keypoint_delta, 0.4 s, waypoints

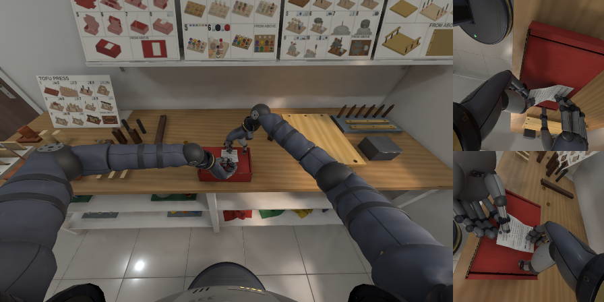R 47 536 480, 13 99 -9, -93 16 32, 50, tips 15 14 124, 21 79 125, 4 79 125, -12 80 121, -28 82 109. L 13 526 410, 68 31 66, 1 -91 42, 0, tips 16 -40 124, 22 -50 126, 3 -51 126, -13 -47 121, -28 -49 109. Base. Head 0 48. Camera 1471, 0 74 67, 100 0 0

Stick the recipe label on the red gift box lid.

R500508500504500499496501502t500500500i500499500m500500500r500500500 L500500500t501487495i499505498m501504497 B500500500 E501500
